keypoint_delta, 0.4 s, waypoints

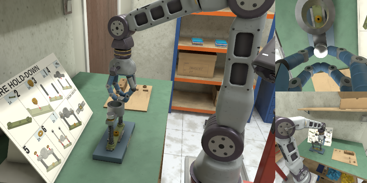R -43 386 795, 0 100 0, -96 0 29, 21, tips 18 -19 146, 18 18 146, -18 4 146, -18 -6 145. Base. Camera 533, 1 42 91, 100 -3 0

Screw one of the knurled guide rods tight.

R502499499484500500517500498t500534479i500453467m500457462r500543464 B500500500
